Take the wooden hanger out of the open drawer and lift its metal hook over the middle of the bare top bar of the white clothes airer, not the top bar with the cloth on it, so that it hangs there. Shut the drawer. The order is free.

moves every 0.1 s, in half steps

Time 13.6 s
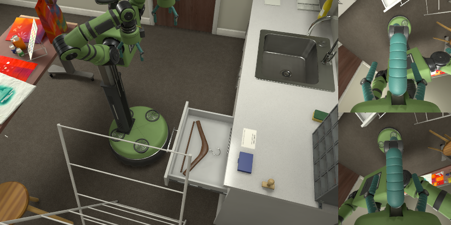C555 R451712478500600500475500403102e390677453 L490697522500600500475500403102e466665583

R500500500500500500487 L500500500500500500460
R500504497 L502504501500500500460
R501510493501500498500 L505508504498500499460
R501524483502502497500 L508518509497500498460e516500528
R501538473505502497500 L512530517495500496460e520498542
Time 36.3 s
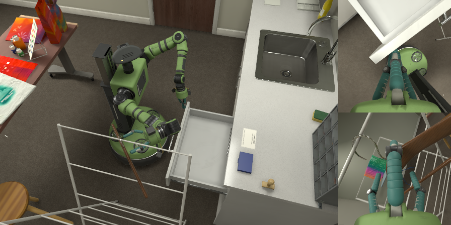C555 R446766386412500453459550576090e467818448 L515889528517591461462470412002e507800609

R562508541500492500500 L613502467487476477500e519542492
R563514553500488500500 L616502470486474479500e519544489
R560516563501484498500e535542533 L619500469483472476500e515538484
R560520569500480500500 L620500471483472476500
R562522573500478500500 L622500469480474477500
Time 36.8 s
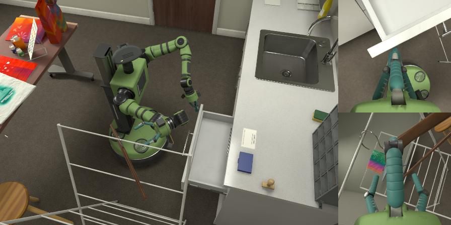C555 R459769396416500445453550572102e473824455 L539889521539582458474466410002e511808606

R561524574500478500500 L622500469480474477500
R556522568500480500500 L620498471477474477500
R548518559500482500500 L619498469477476477500
R535514543500486500500 L617500468476476479500
R523510529 L617500468475478477500e509564463
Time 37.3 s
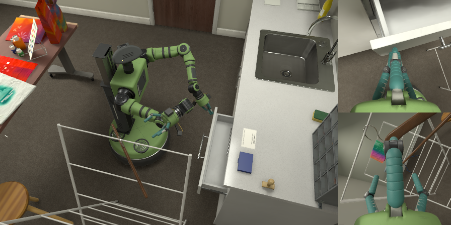C555 R469773409425500434443550565102e480833464 L562890515557569456483457411002e514821601

R512506514501496498500 L616500470475480477500e506566461
L613500470475482480500
L604498473478484483500
R500500500500500500500 L594498475481486485500
L579500478484490488500
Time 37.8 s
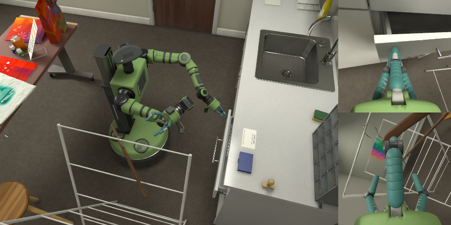C555 R471774412427501432441550563102e481833466 L587890509573551455488444418002e514834591

L565500483487492490500
L552502485
L541500487495498496500
L530500488
L522498492
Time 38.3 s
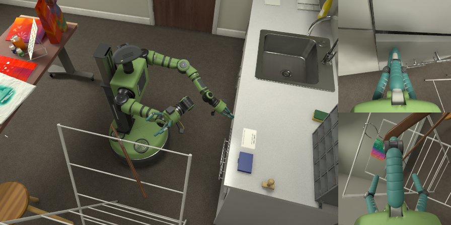C555 R471774412427501432441550563102e481834466 L599890506577545455489440421002e512840582

L514500496
L508500496
hold
hold
hold
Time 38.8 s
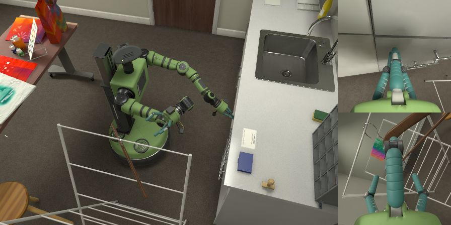C555 R471774412427500432441550563102e481834466 L600890505577545455489440421002e511841579

hold
L493500502
L486500504
L470498509
L453498514500500500540
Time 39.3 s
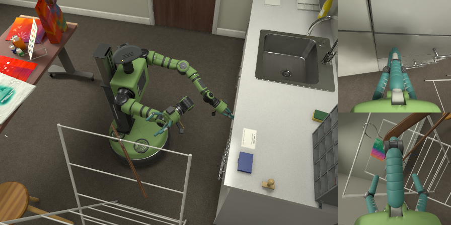C555 R471774412427500432441550563102e481834466 L599890506577545455488440421002e512840582

L429494518500500500540
L414490524500500500540
L410486523500500500540e512478568
L416486522500500500540e507476559
L434490516500500500540
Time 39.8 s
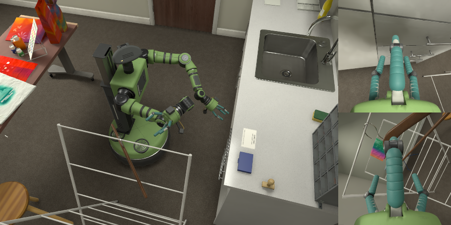C555 R471774412427500432441550563102e481834466 L582888510577545455489440421065e515837596

L456494511500500500537
L477498507
hold
hold
hold
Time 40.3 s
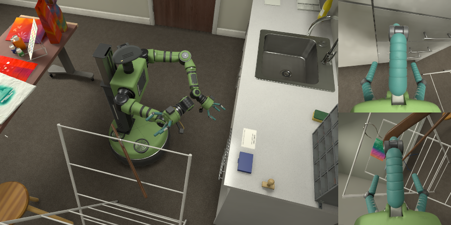C555 R471774412427500432441550563102e481834466 L576887512577545455488440421102e515835600

hold
hold
hold
hold
hold
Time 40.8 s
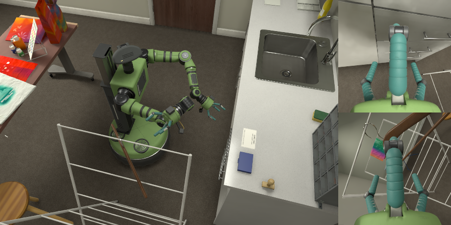C555 R471774412427500432441550563102e481834466 L576887512577545455489440421102e515835600

hold
hold
hold
hold
hold
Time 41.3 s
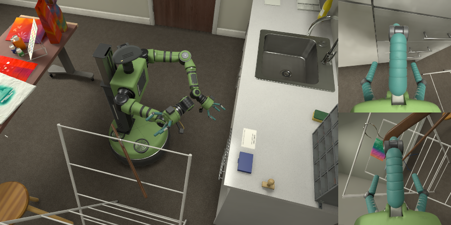C555 R471774412427500432441550563102e481834466 L576887512577545455489440421102e515835600

done
